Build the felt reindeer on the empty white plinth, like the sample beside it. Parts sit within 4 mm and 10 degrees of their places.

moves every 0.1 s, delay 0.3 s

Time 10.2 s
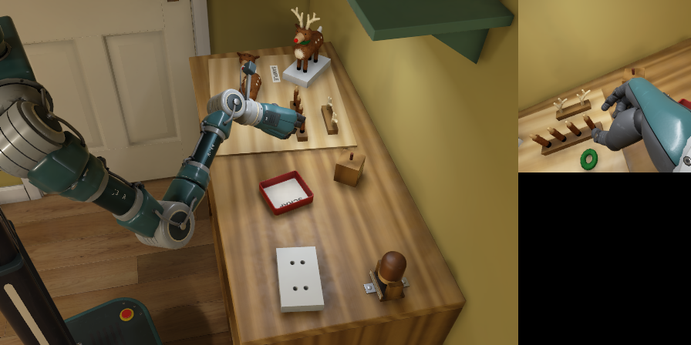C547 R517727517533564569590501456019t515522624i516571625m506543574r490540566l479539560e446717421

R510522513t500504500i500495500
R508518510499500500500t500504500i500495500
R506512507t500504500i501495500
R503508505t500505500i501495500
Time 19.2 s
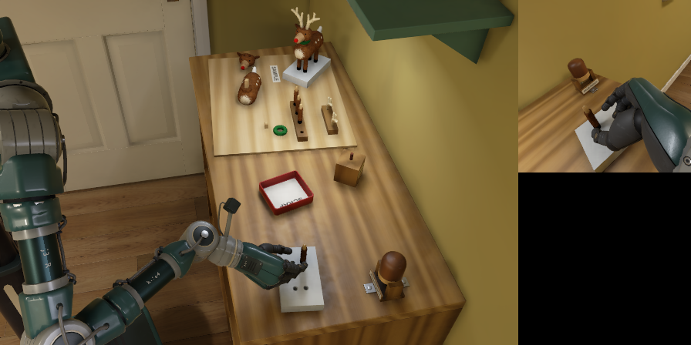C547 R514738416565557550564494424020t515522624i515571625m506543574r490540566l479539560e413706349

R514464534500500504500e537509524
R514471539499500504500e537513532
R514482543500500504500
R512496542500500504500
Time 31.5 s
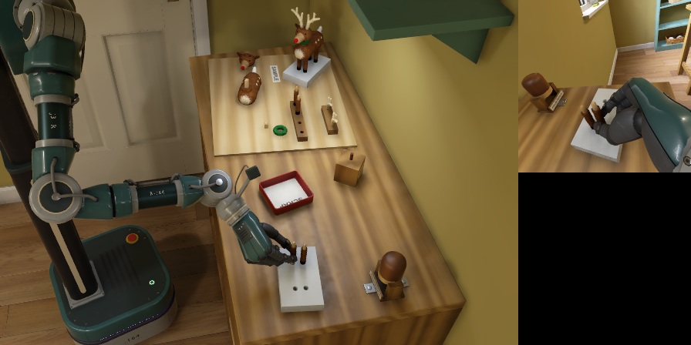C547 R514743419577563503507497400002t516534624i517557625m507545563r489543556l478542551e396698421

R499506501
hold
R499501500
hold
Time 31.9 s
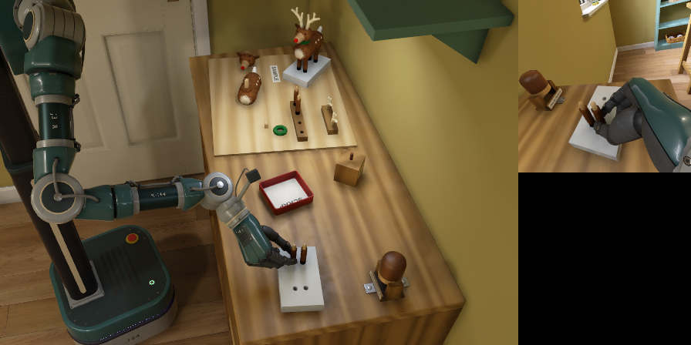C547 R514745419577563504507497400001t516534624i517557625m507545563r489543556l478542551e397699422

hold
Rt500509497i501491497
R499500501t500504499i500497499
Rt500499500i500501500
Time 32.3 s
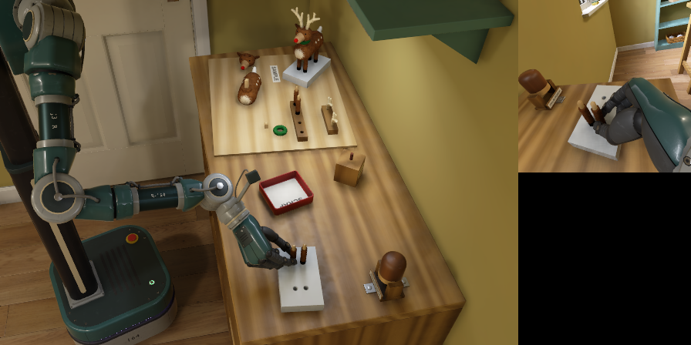C547 R514745419578563504507497400002t517534624i517557625m507545563r489543556l478542551e397699422

Rt500499500i500501500
Rt500498500i500502500
Rt500498500i500502500
Rt500495500i500506500m500500501r500500501l500500501
Rt499490500i499512500m500500502r500500503l501498503
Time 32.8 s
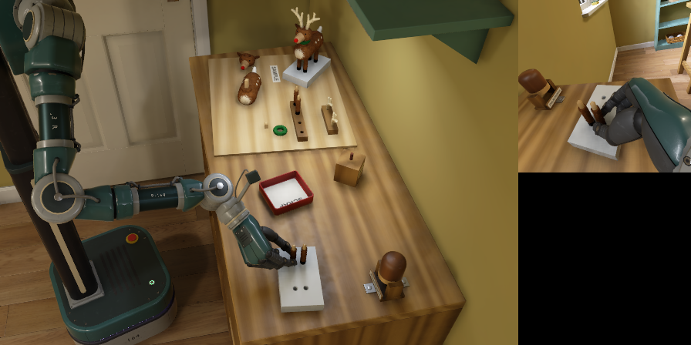C547 R514746419577563504507497400005t517532624i516559626m507545563r489543556l478542551e397699422

Rt499492500m500499507r500499503l500499503
R500498501t499495500m500500506r500498507l501498505
Rm500500506l500500503
Rm500500505r500500504l500500503
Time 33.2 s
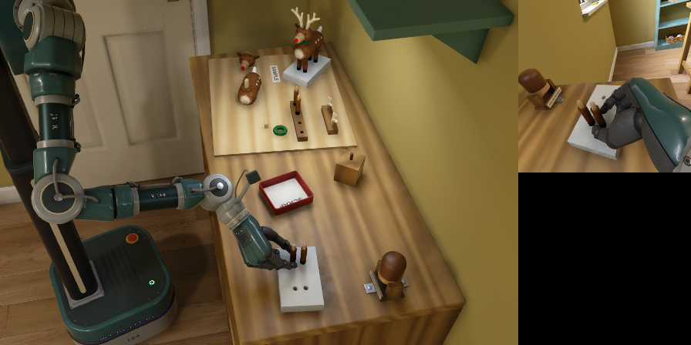C547 R514746419577563504507497400018t516524624i516569626m507544566r490542559l478540554e397699422

Rt499500500r500500502l500500502
Rr500500502
hold
Rl501500501
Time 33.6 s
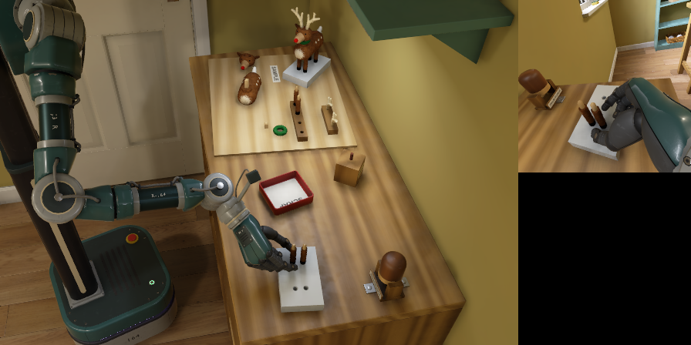C547 R514745419577563504507497400020t515522624i515571626m507544573r490541564l478540558e397699422

hold
hold
Rl500499501
hold
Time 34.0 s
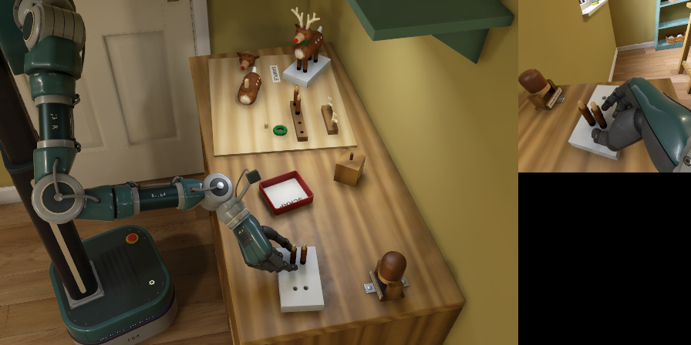C547 R514745419577563504507497400020t515522624i515571626m507544574r490540566l479540559e397699422

hold
hold
hold
hold
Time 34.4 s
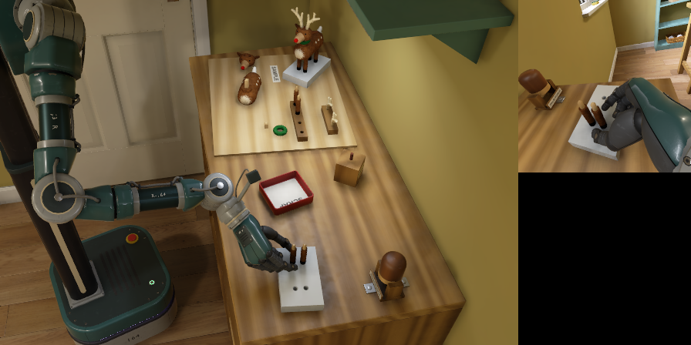C547 R514745419577563504507497400020t515522624i515571626m507544574r490540566l478539560e397699422

R490490501
R480481503500499500500
R472478515500498500500e476488491
R471482529500496500500e478492495
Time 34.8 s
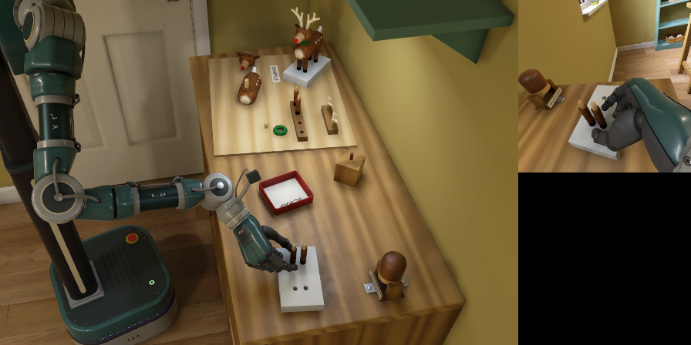C547 R513744419577563504507497400020t515522624i515571626m507544574r490540566l478539560e396698422

R479492544500495501500e489501501
R490500552500495501500e501510507
R499504557500494501500e513515510
R504504558499493501500e518516512
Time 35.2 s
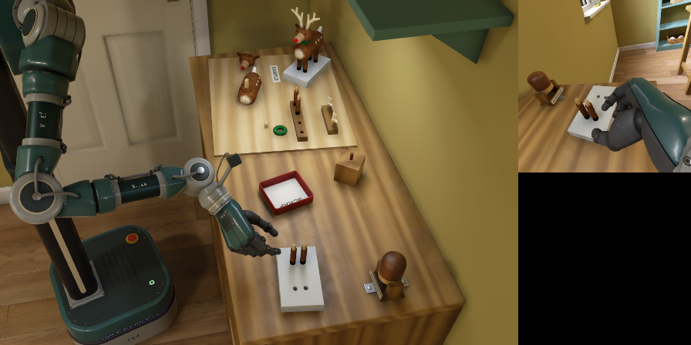C547 R502737429577564507512497401020t515522624i515571626m507544574r490540566l478539560e387695420

R507502558499492501500e522516513
R508500558499492501500e524516515
R508499558500491501500e524516517
R509498557500491502500e524516519
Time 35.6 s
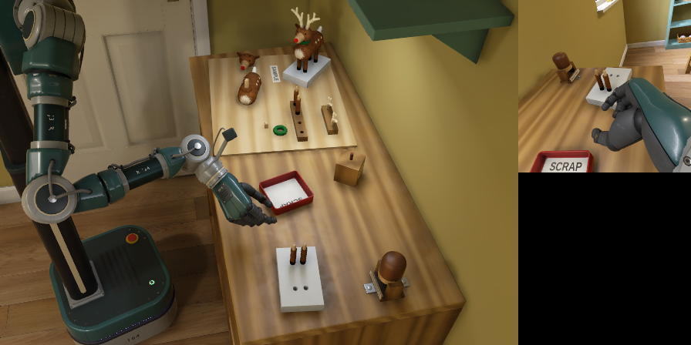C547 R503739452575565513521496402020t515522624i515571626m507544574r490540566l478539560e394702425

R509496556500491502500e525516521
R510494556500491501500e525515522
R509494557500490500500e524515523
R509493556500489500500e523514525
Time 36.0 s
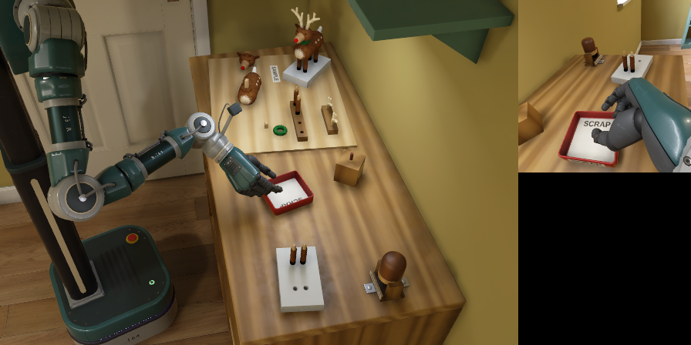C547 R507738475572567521532496405020t515522624i515571626m507544574r490540566l478539560e404709433

R508492556501489500500e522513526
R508491556502490500500e521511528
R507492556502490500500e521510530
R507492556502490500500e520509531
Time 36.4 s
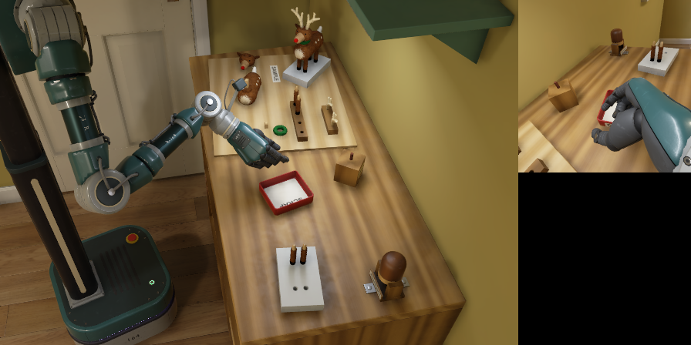C547 R510735498568567531545496411020t515522624i515571626m507544574r490540566l478539560e413715443

R506493555502490500500e519508532
R506494554501491500500e518507533
R505498550501493500500e516506532
R505501543501494500500
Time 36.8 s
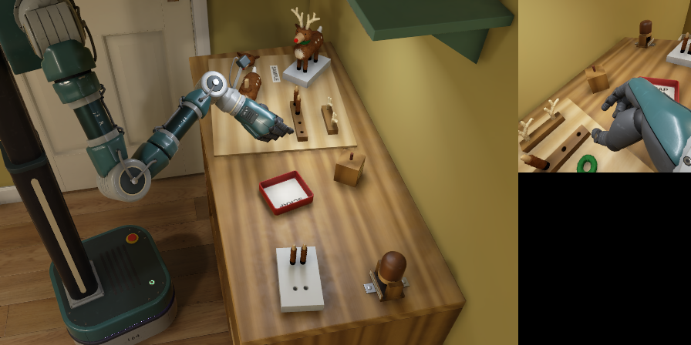C547 R513732521563566541556498417020t515522624i515571626m507544574r490540566l478539560e421719457

R505506531501495500500
R505508520
R503506510
hold
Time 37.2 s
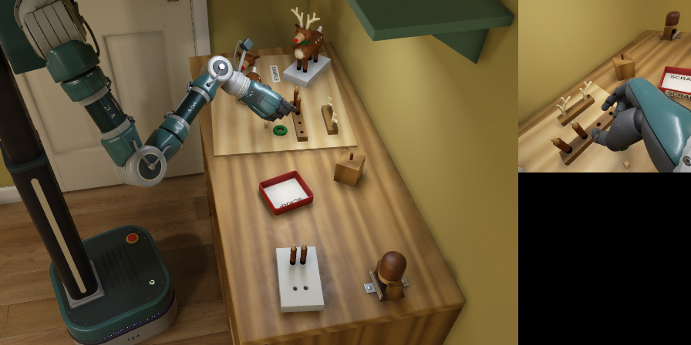C547 R516733539559566547564499423020t515522624i515571626m507544574r490540566l478539560e427721468

R499500501
hold
hold
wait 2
R498499499
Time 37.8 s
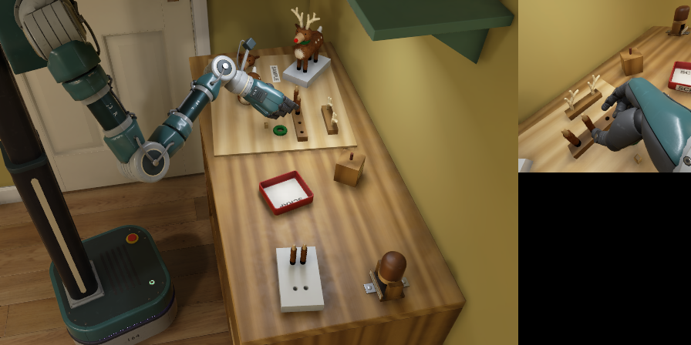C547 R517735542558565548564499423020t515522624i515571626m507544574r490540566l478539560e427722471

hold
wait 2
R508512508500499499500t500503500i499497500
R516523514t500505500i499495500
R517525515i500494500
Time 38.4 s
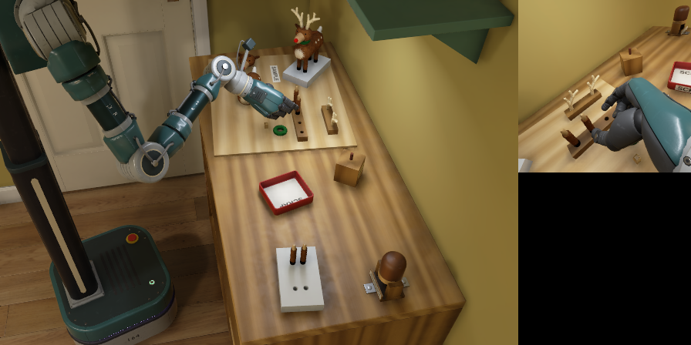C547 R517735541558565548564499423020t515522624i515571626m507544574r490540566l478539560e427722470

R511517511t500504500i500494500e507499511
R505508506t500504500i501494500
Rt500504500i501494500
Rt500504500i501494500
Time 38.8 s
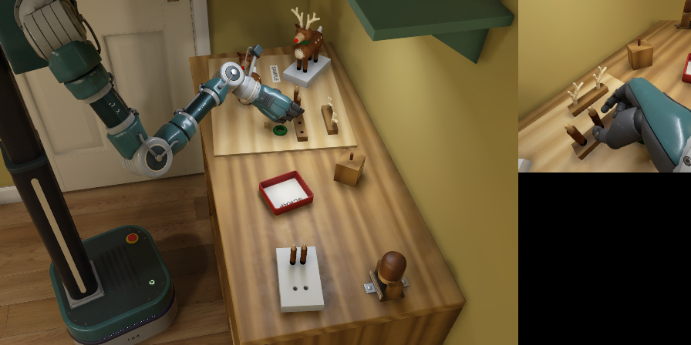C547 R523743546558565549565499424012t515527624i515565626m507544574r490540566l478539560e429722476

Rt500504500i501494500
Rt500504500i500494500
Rt500502500
Rt500504499i500495498l501500499
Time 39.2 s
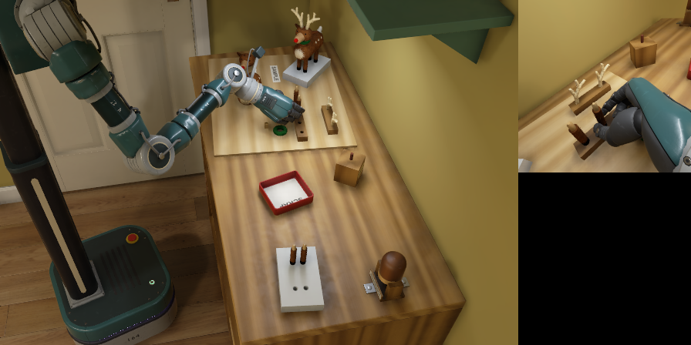C547 R523744547558565549565499424004t515532624i516558626m507544574r490540566l478539560e429722476

Rt501509497i502491496m500500498r500500498l501501498
Rt501512496i502489495m500500497r500500497l501501497
Rm500500497
Rt501512496i502489496m500500497r500500497l501500497
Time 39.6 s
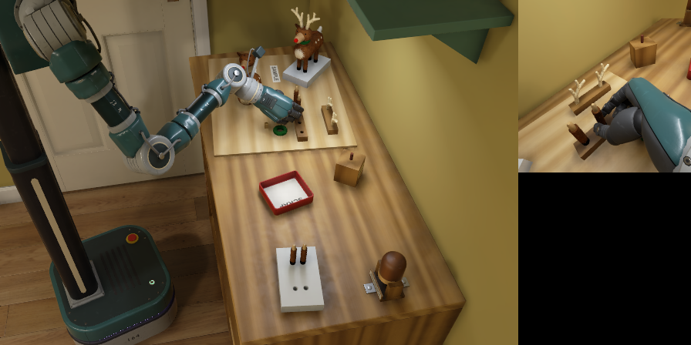C547 R524744547558565549565499424003t515532625i516556626m507544574r490540565l479539559e429722476

Rm500500497r500500497
Rm500500497l500500498
R499494500t501511497m500500497r500500497l500500498
R499484500
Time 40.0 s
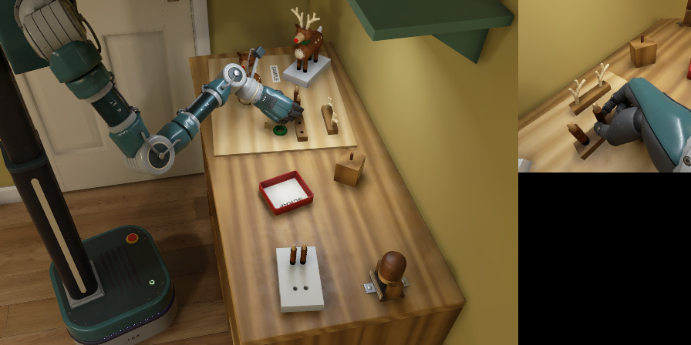C547 R524744547558565549565499424001t515533624i517556625m507544569r490540562l479540556e429722476

R501473494500501500500m500500497r500501497l500501498
R504467482500503500500
R507469467500505500500m500500497r500501498l500501498e508491480
R508477456499506500500
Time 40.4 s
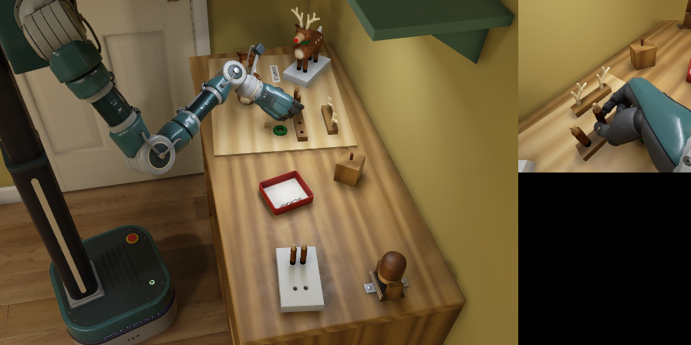C547 R524739546559565548564499423002t515533624i517556625m507544566r490540559l479540553e430721476

R509485450499506500500
R508489448499507500500m500501499r500501499l500501499e497491469
R507492447499507499500e496490468
R506494447499507499500e494490469
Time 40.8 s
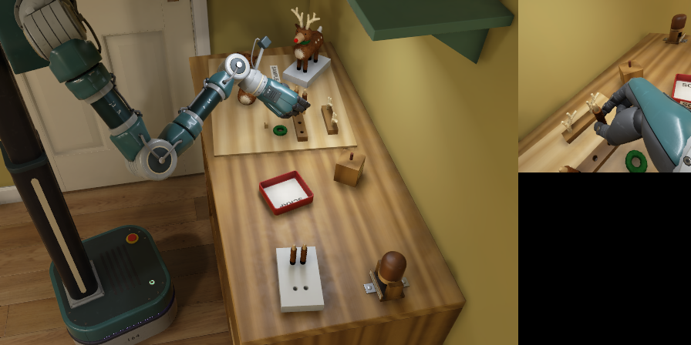C547 R528729530562566543558499419002t515533624i517556625m507544563r490541557l478541551e432718467

R505495446499508500500e492490471
R504495446500508500500e492489472
R503497446500508500500e491489472
R502498446499508500500e490489473
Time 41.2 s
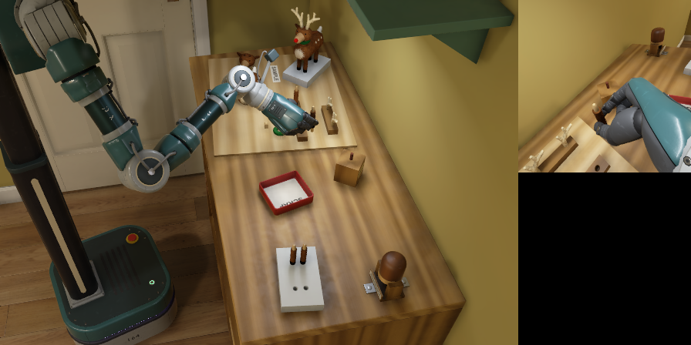C547 R531727508566566536550498414002t515533624i517556625m507545563r490542556l478542551e429714454

R501498446499509500500e490488475
R500498446500509500500e489488476
R499499447500508500500e487488476
R498499446500508499500e486488477
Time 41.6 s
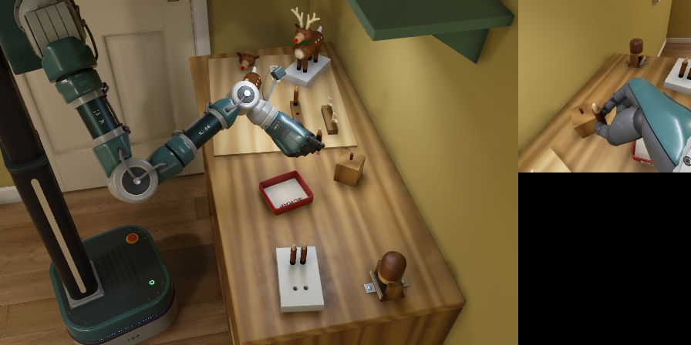C547 R533726485570566529540497408002t515533624i517556625m507545563r490542556l478542551e425710443

R497499446500508499500e485487478
R496499446500507500500
R495500446500507500500
R494500445500507499500e484489483
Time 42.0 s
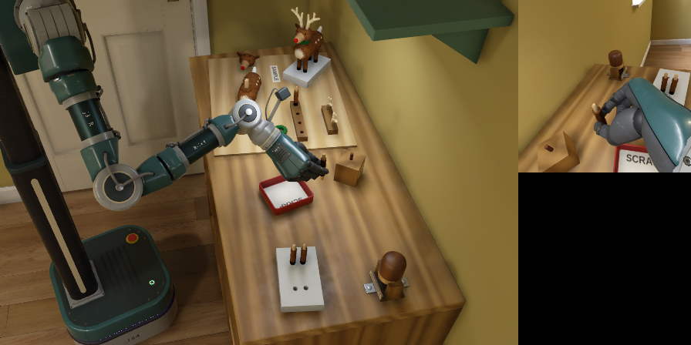C547 R533726463573565521530498405002t515533624i517556625m507545563r490542556l478542551e420705434

R492501446500507499500e484489484
R491501446500506499500e483490485
R489503447500506500500e483492488
R487503447500506500500e482492489
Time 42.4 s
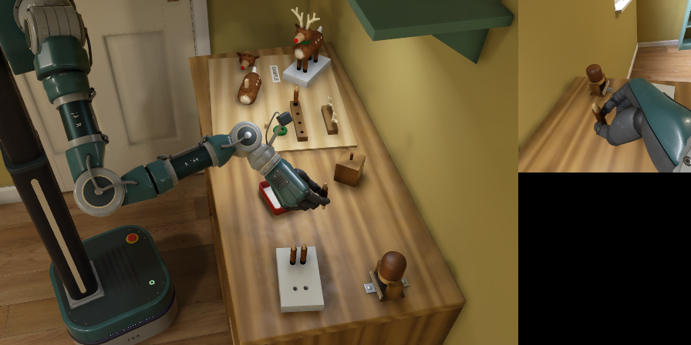C547 R532726441575565515521498402002t515533624i517556625m507545563r490542556l478542551e413700427

R485506448500505500500e482494491
R484510450500505500500t502512497r500501500e482496493
R484514457500504499500e484499497
R485518467500504499500e487502500
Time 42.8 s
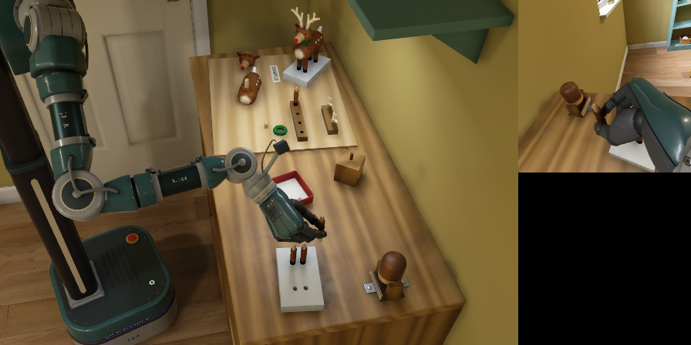C547 R528728419576565509514499401002t515533624i517556625m507545563r490542556l478542551e406697422

R488521478
R492520489500502500500
R497514496
R499507501
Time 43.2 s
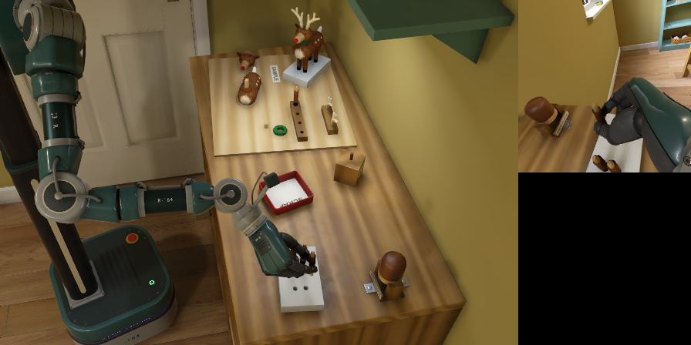C547 R522735404576564506509499400002t515534624i517556625m507545563r490543556l478542551e400698422

hold
R499499501
hold
hold
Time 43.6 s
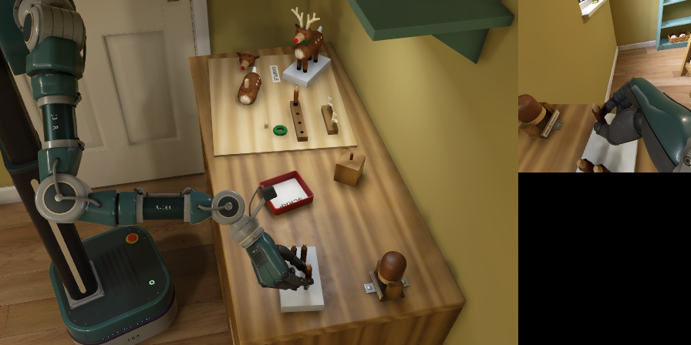C547 R522739403577564506508499400002t515534624i517556625m507545563r490543556l478542551e400700423

R498501501499501500500
R497503501498501500500
R497504501
R499505501499500500500
R499505501
R499506501
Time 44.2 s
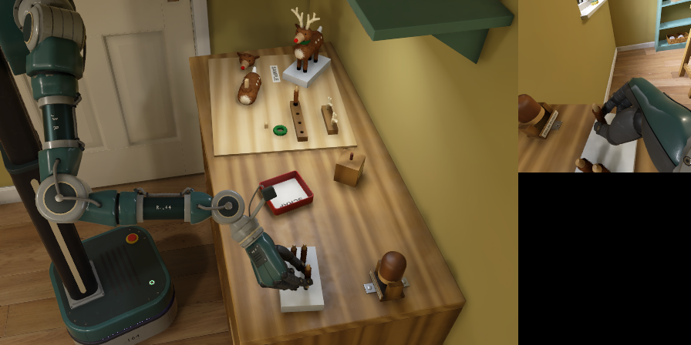C547 R521740403577564504507498400002t515534624i517556625m507545563r490543556l478542551e399701424

R499506501
R499508501
R499499500
hold
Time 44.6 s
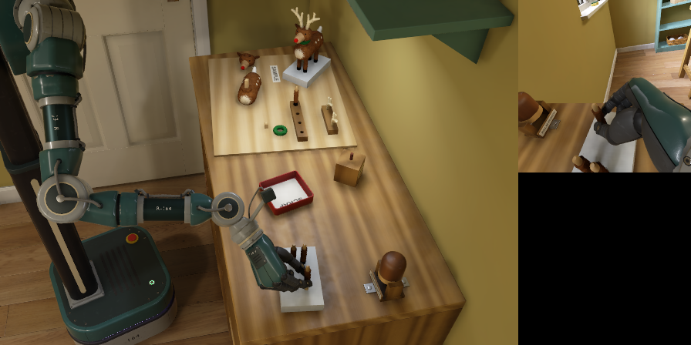C547 R521741403577564504507497400002t516534624i517556625m507545563r490543556l478542551e400702425

hold
hold
hold
hold
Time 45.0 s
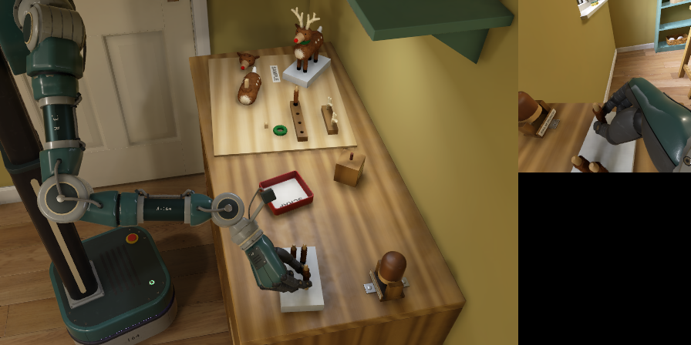C547 R521742403576564504507497400001t516534624i517556625m507545563r490543556l478542551e400702425

R499500501
R499502500t500508497i500493498
R499505501501499500500t500505498i500496499m500500501l501500501
R499506501m500499502r500499502l501499502
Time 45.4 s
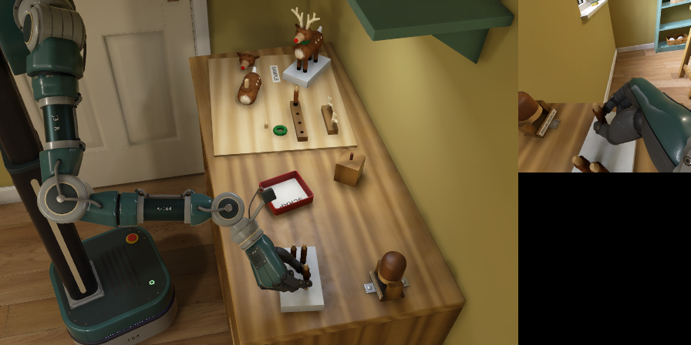C547 R521742403576564504507497400001t516534624i517556625m507545563r490543556l478542551e400702425

R498507501m500499503
R498507500t500506499i501493498
R500505501t499504499i501495498m500500501
R499504501t498496501i499502501m499499508r500498507l500498506
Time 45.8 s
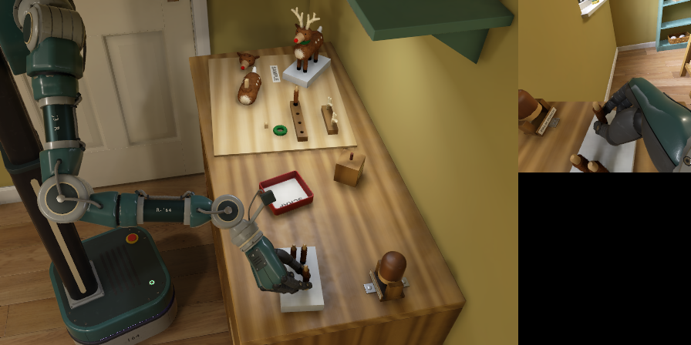C547 R521744403576564505508498400000t517537623i517553625m507544565r490542558l479541552e399702425

Rm499499509r500498508l500498507
Rt499501500i500499500m500500506r500499505l500499505
Rt500504499i501496498m500501498r500501498l500501499
Rt500503500i500497499m500500497r500500497l501501497
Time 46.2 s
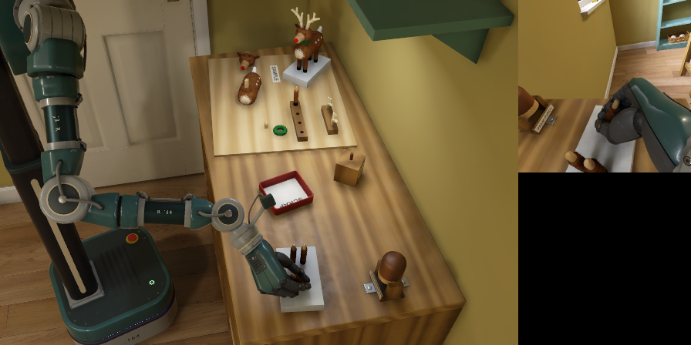C547 R521746403576564505508498400000t516536623i516553625m506543572r490540564l478539557e400703426

Rt500505499i500496499m500500497r500500497
R501499501499500503500t500506498i501495498m500500497r500500497l501501498
R502499502498500507500t500503499i500498499m500500497l500500498
R503498502496500511500t500503499i501498499m500500497l500500498e517485491
